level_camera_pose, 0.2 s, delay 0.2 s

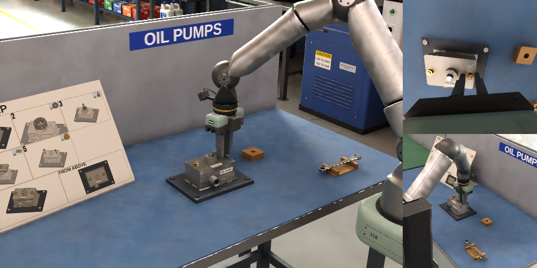R 70 648 1388, 0 100 0, 67 0 74, 22. Base. Camera 734, 0 39 92, 100 -1 0
R517662597500600500567500574022 B500500500

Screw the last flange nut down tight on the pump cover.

R517662597500600501540500592000
